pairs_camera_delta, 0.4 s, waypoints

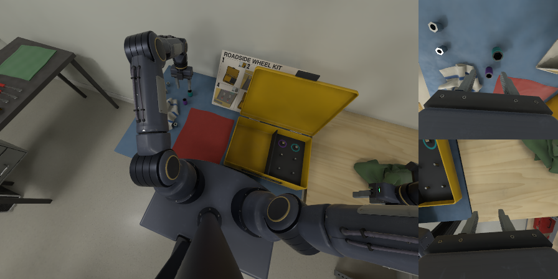R 560 209 533, 0 39 92, 94 31 -13, 46. L -149 -310 877, -3 54 84, 99 15 -7, 56. Base. Head 21 67. Camera 785, 0 -39 -92

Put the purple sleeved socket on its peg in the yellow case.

R: position x=-1 y=+0 z=-1 | L: position x=-3 y=+53 z=+17 rotation rx=+9.3 ry=+3.7 rz=+3.2 | base forward=+0 left=+0 turn_left=+0.0
